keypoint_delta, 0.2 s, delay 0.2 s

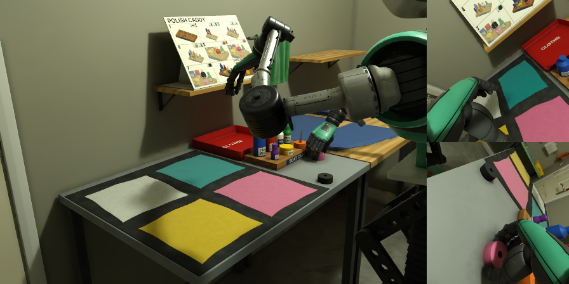R 415 548 1499, -20 97 17, -68 -1 -73, 45, tips 15 16 124, 21 76 125, 4 76 125, -13 70 121, -27 73 110. L 107 229 1216, 0 100 0, 74 0 -67, 96, tips 15 12 123, 21 -106 124, 4 -106 125, -12 -107 122, -28 -104 102. Base. Camera 1365, -1 30 95, 100 3 0

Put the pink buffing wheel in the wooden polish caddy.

R500494500490501489510501511t501511499i499492499m500494499r500498500l500499500 L500500500 B500500500
